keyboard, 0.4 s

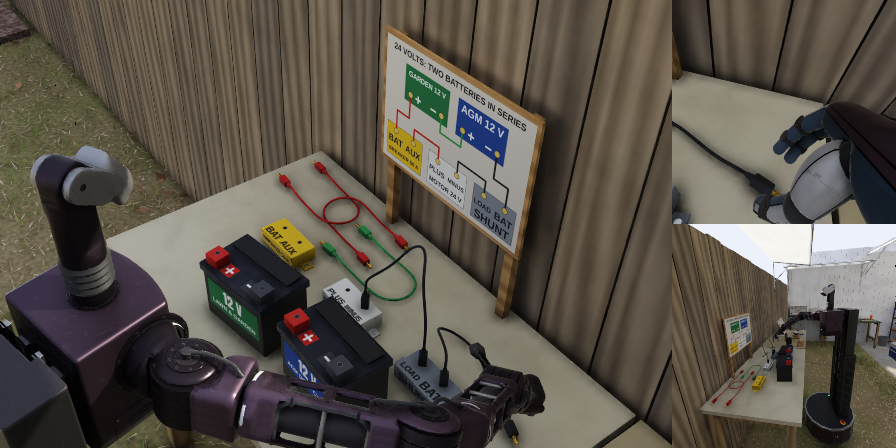R 294 1181 910, -22 90 37, 93 9 35, 38, tips 13 14 104, 20 64 106, 5 64 105, -8 34 55, -18 32 50. Base. Camera 2115, 0 65 76, 100 0 0

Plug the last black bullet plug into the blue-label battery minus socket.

> d19 f37 w8 k14 q2 l8 x1
